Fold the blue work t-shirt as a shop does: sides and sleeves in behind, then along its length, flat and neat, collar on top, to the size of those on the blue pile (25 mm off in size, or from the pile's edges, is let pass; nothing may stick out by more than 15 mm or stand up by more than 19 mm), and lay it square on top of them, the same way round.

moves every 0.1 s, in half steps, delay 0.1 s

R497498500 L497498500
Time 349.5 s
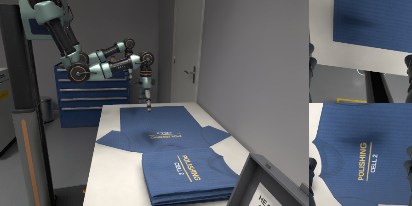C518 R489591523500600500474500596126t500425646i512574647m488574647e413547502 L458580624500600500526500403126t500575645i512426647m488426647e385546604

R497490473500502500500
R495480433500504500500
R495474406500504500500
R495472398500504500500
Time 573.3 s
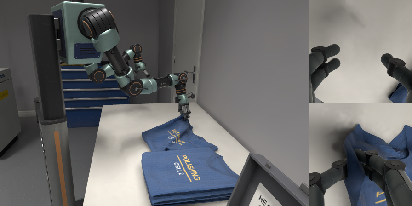C518 R546623556518598490539484409000t500485643i512497644m488501645e471564513 L480588634521598495584479451060t500539646i512462647m488462646e408569601

R505532520493498501500
R502530514496500501500
R503526509499500501500
R501526507499500501500
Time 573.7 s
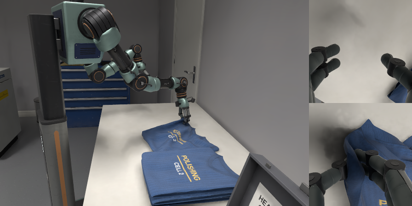C518 R547630561517597486539480410000t500485643i512497644m488501645e477558518 L480588634521598495584479451060t500539646i512462647m488462646e408569601

R501522504497500500500
R500512503
R499502499
hold
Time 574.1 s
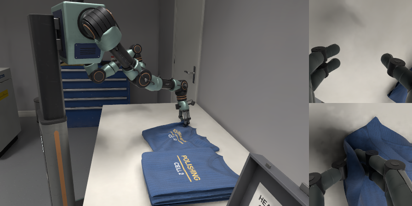C518 R548634562517597484539478411000t500485643i512497644m488501645e481554520 L480588634521598495584479451060t500539646i512462647m488462646e408569601

hold
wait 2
R497498500t500522489i500485491m500483490
Rt500509496i500501498m500498497
R499498501501500501500t500490501i500525502m500521501
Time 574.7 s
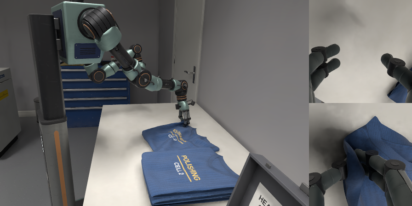C518 R548634562517597484539479411000t500485643i512497645m488501645e480554520 L480588634521598495585479451060t500539646i512462647m488462646e408569601

R499498501t500478502i500531502m500532501
Rt500475502i500537501m500531501
R497496500t500484501i500522500m500521500
Rt500495500i500511500m500509500
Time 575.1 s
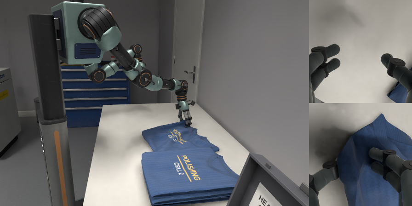C518 R548634562516597485540479411041t500468645i512525647m488527647e481554520 L480588634521598495585479451060t500539646i512462647m488462646e408569601

R499494499
R499494499503500500500
R499494499
hold
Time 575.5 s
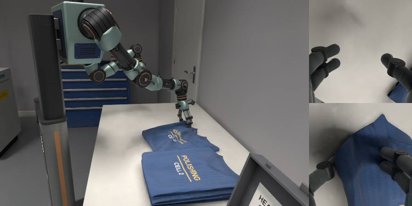C518 R548634563516598485540480410057t500462645i512536646m488536647e481554520 L480588634521598495584479451060t500539646i512462647m488462646e408569601

R499494499
R497490497503500500500
R497484497506498500500
R500478497507498502500
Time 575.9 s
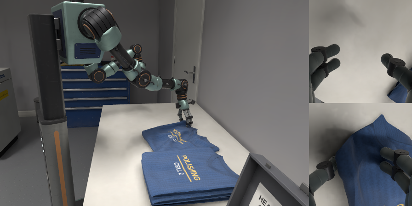C518 R548633562516598487540482410057t500462645i512536646m488536647e479556519 L480588634521598495585479451060t500539646i512462647m488462646e408569601

R502474496507500502500
R502468496508500500500
R500464497508500500500
R500462497506500500500
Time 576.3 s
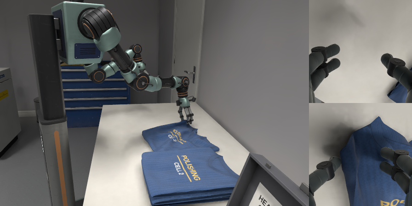C518 R548628562516598492540487409057t500462645i512536646m488536647e477558517 L480588634521598495584479451060t500539646i512462647m488462646e408569601

R502464496506500500500
R500476497
hold
hold
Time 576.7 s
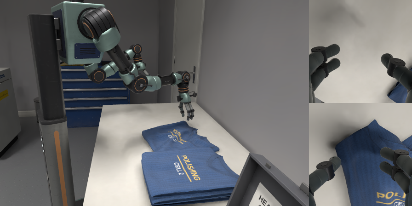C518 R548621562515599496540490409057t500462645i512536646m488536647e476560515 L480588634521598495584479451060t500539646i512462647m488462646e408569601

hold
hold
hold
R507502499503500506500
R514506500504500510500t500506500i500495500m500495500
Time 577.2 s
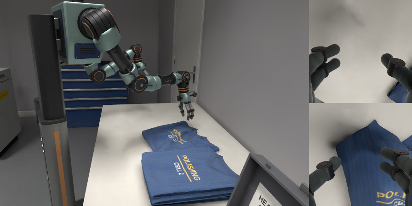C518 R549621562515599497541491409057t500462645i512536646m488536647e476560515 L480588634521598495584479451060t500539646i512462647m488462646e408569601

R518506499504500510500t500503500i500497500m500497500
R517506501505502511500t500506499i500495499m500495499
R517506498505502511500t500500501i500499500m500499500
R514506498505500511500t500499500
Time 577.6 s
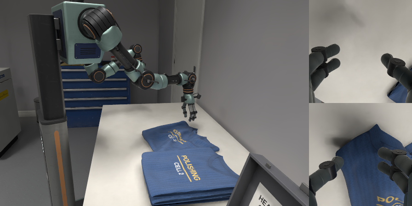C518 R553623563506600500540497408048t500467645i512532646m488532646e484555515 L480588634521598495585479451060t500539646i512462647m488462646e408569601

R507502499
Ri500501500
R497498500500500500500
hold
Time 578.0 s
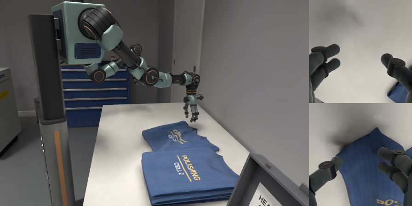C518 R554624563502600501541500409050t500466645i512533646m488533647e489551515 L480588634521598495585479451060t500539646i512462647m488462646e408569601

hold
R497498497 L499500499
R497508497e504506502 L499508499e501510501
R497524497e504522502 L499524499e503526503
R499536499e506532503 L499538499e501538501
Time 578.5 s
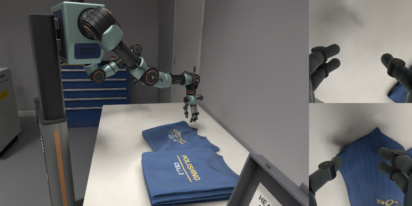C518 R554625563502600501541500409050t500466645i512533646m488533647e489552516 L480589634521598495584479451060t500539646i512462647m488462646e407569601

R499540499e506534503 L499542499e501540501
R499536499e504534502 L499536499e501538501
R499524499e504528502 L499524499e506530503
hold
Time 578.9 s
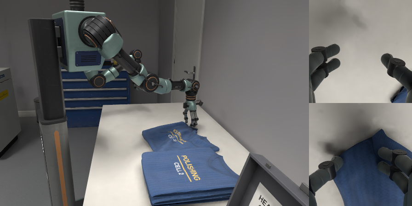C518 R554634563502600501541500409050t500465645i512533646m488533647e490560516 L480598634521598495585479451060t500539646i512462647m488462646e407578601

hold
hold
hold
hold
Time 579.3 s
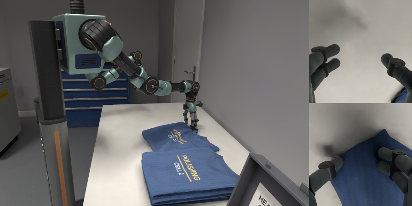C518 R554635563502600501541500409050t500465645i512533646m488533647e489562516 L480599634521598495584479451060t500539646i512462647m488462646e408580601

R497502497
R496504496
R496506496
R496506496
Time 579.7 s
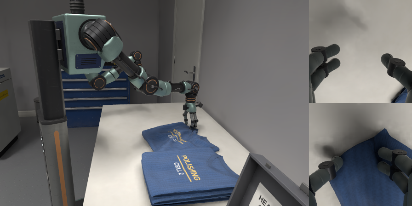C518 R554636563502600501541500409050t500465645i512533646m488533647e489562515 L480599634521598495585479451060t500539646i512462647m488462646e408580601

R496508496
R496510496
L499498499
Rm500502501
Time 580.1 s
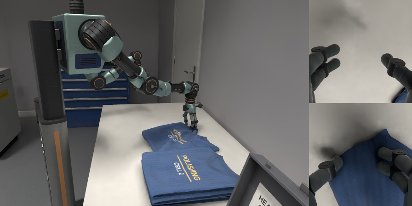C518 R554636562503600501541500409050t500465645i512533646m488532646e489562515 L480599634521598495584479451060t500539646i512462647m488462646e408580601

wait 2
Rt500504500i500495500m500497501
Rm500496501
Rt500504500
Rt500504500i500495500m500496501
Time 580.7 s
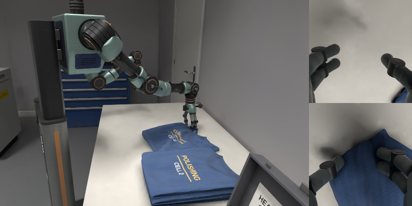C518 R554636562503600500541499409046t500468645i512530646m488531646e490562516 L480599634521598495584479451060t500539646i512462647m488462646e408580601

Rt500504500i500495500
Rt500504500m500496501
Rt500504500i500495500m500496501
Rt500504500i500495500
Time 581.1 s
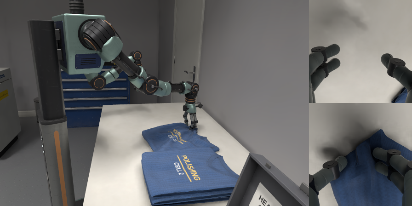C518 R554636562503600500541499409037t500472645i512525646m488528646e490562516 L480599634521598495584479451060t500539646i512462647m488462646e408580601

Rt500504500m500496500
Rt500504500i500495500
Rt500504500i500495500m500496501
Rt500504500
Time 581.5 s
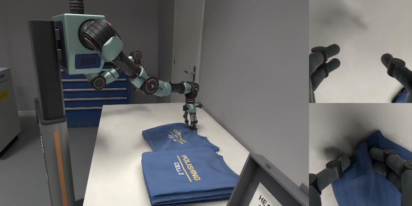C518 R554636562502600500541499409029t500477645i512520646m488526646e490562516 L480599634521598495584479451060t500539646i512462647m488462646e408580601

Rt500504500i500495500
Rt500504500i500495500m500497501
Rt500504500i500495500m500496501
Rt500504500i500495500
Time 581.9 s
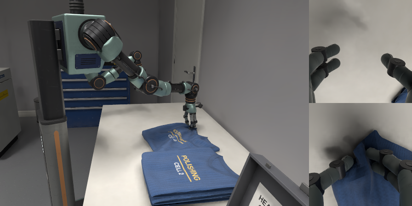C518 R554636562502600500541499409019t500482645i512514647m488523646e490562516 L480599634521598495584479451060t500539646i512462647m488462646e408580601

Rt500504500i500495500m500496501
Rt500504500i500495500m500496501
Rt500505500i500495500
Rt500505500i500494500m500496501
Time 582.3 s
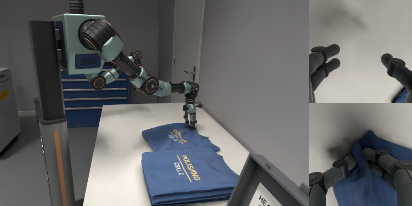C518 R554636562502600500541499409012t500486645i512510647m488519646e490562515 L480599634521598495584479451060t500539646i512462647m488462646e408580601

Rt500505500i500494500
Rt500505500i500494500m500496501
Rt500506500i500493499m500499501
Rt500505499m500501500
